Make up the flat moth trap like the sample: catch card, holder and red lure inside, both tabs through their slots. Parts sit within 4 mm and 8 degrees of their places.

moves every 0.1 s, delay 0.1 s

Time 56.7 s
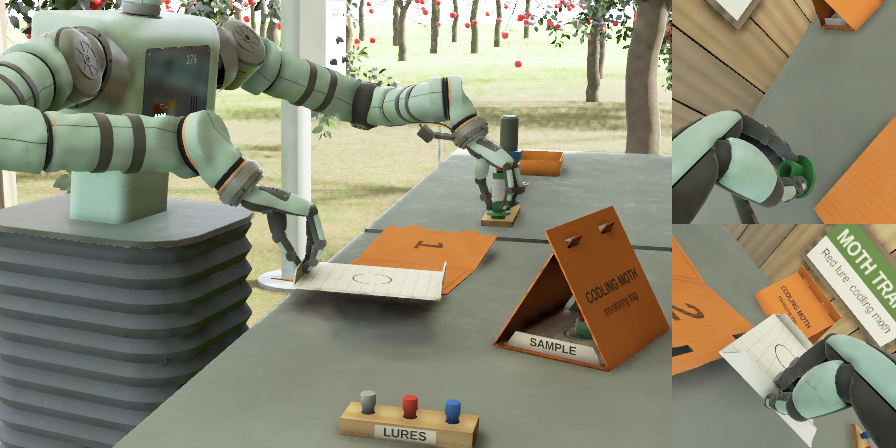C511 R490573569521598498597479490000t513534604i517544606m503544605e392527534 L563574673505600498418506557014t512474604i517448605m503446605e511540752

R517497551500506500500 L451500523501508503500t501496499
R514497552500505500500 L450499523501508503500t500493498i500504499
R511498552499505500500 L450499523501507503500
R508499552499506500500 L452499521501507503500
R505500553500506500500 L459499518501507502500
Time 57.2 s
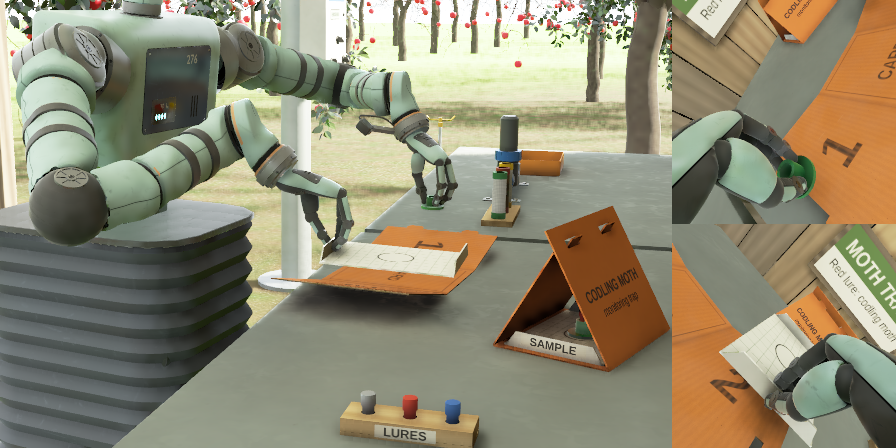C511 R498573598520598496596479480000t513534604i517544606m503544605e420551544 L537574685502600499426502567014t512474604i518448605m503446605e499532771

R504501553500506500500 L475499510t501493498
R503501553500506500500 L491499503i499505498m501503499
R503501553500505500500e529528562 Lt501494499i499504499
R503501552499505500500e521524564 L500499500500500501500t501495499i500503499m500502499
R502502552499506499500e514519565
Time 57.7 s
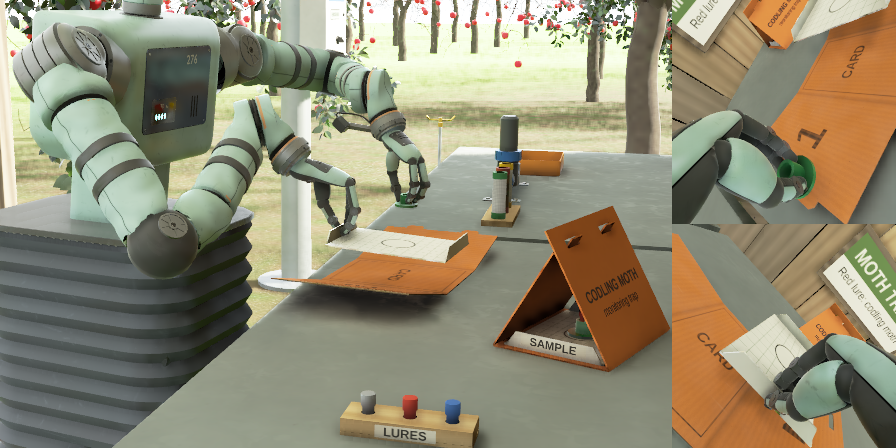C511 R501574627519598494593480469000t513534604i517544606m503544605e442569573 L528574689500600500430500571014t512474604i517448605m504446605e494526778

R501506548500506499500e509512555 Lm500502500
R500516533e506502526 L498498499
R500525516t500511496e507494498
R499529504e509489484
R499526499501500500500e507491484 Lt500496499
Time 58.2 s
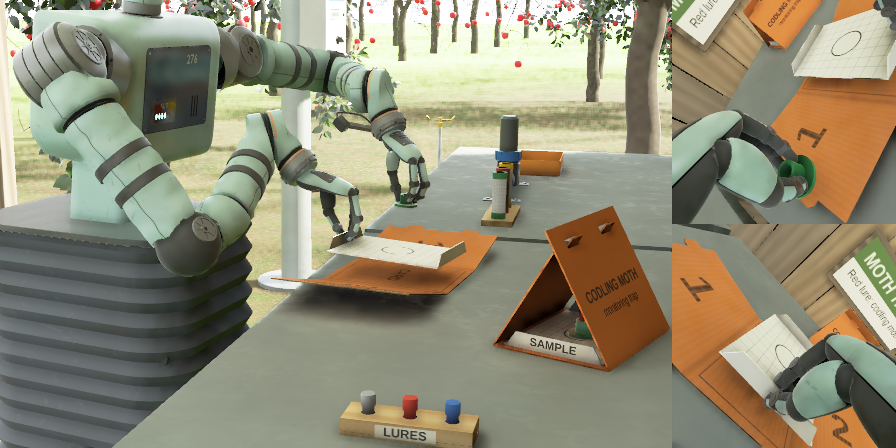C511 R503583646519598492591479463000t513534604i517544606m503544605e447573594 L528574689500600500430500571015t513474604i518448605m504446605e494526777

R499514499e503495491 Li499502500
Re501498497
R498499500 Lt500497499
Lm500501499
hold
